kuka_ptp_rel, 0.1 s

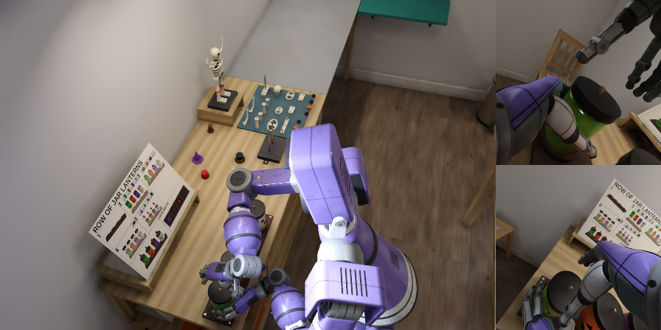R joints 92 12 -97 113 36 -106 116, 417 41 177, 3 0 -100, 95 -30 3, 96, tips 15 -13 123, 21 101 126, 4 106 126, -13 106 121. L joints 30 16 -72 97 123 93 -7, 420 40 73, 90 -24 -37, -26 -97 0, 96, tips 15 9 124, 21 -103 125, 4 -103 125, -12 -104 121. Torso joints 479. Base. Camera 190 639 1552, 10 -63 -77, -99 -8 -6

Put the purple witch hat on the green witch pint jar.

R: PTP_REL {A1 0.00, A2 0.08, A3 0.02, A4 0.05, A5 -0.01, A6 0.02, A7 -0.03}
L: PTP_REL {A1 -1.01, A2 1.12, A3 -0.14, A4 4.40, A5 -0.90, A6 1.86, A7 -2.45}
